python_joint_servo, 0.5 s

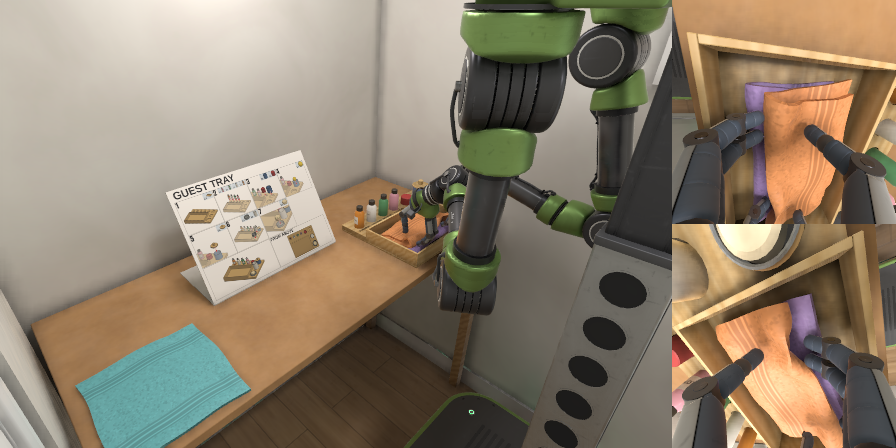R joints 0 -23 128 -14 -55 -159, 425 -241 48, 22 0 -98, -93 29 -21, 44, tips 0 -31 145, 12 30 147, -12 30 147. L joints -55 0 107 -43 -75 -126, 416 -88 47, 22 0 -97, 97 0 22, 44, tips 0 31 145, 12 -30 146, -12 -30 146. Torso joints 638. Base. Camera -172 787 677, 63 -60 -50, -69 -72 -2
right.servo_j([-0.006, -0.398, 2.230, -0.240, -0.952, -2.769])
right.gripper.move(0.044)
right.move_thumb(0.000, -0.031, 0.145)
right.move_index(0.012, 0.030, 0.147)
right.move_middle(-0.012, 0.030, 0.147)
left.servo_j([-0.959, 0.001, 1.868, -0.744, -1.305, -2.195])
left.gripper.move(0.044)
left.move_thumb(0.000, 0.031, 0.145)
left.move_index(0.012, -0.030, 0.146)
left.move_middle(-0.012, -0.030, 0.146)
torso.move(0.638)
base.move(0.000, 0.000, 0.000)

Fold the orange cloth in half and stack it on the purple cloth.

right.servo_j([-0.007, -0.391, 2.256, -0.236, -0.984, -2.777])
right.gripper.move(0.045)
right.move_thumb(0.000, -0.032, 0.146)
right.move_index(0.012, 0.031, 0.147)
right.move_middle(-0.012, 0.030, 0.146)
left.servo_j([-0.957, 0.006, 1.893, -0.738, -1.326, -2.217])
left.move_index(0.012, -0.030, 0.147)
left.move_middle(-0.012, -0.031, 0.146)
